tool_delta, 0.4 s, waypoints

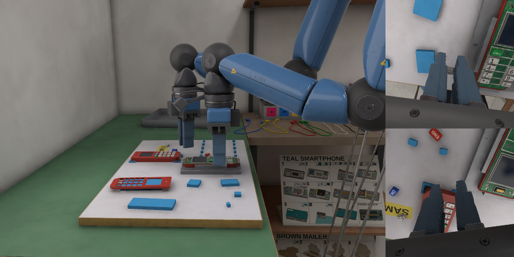R -24 254 943, 0 100 0, 38 0 -93, 19. L 55 255 791, 0 100 -1, 8 1 100, 13. Base. Camera 322, -1 22 97, 100 3 0

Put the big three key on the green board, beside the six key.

R538411502500501427500 L518584500499500500496 B500500500
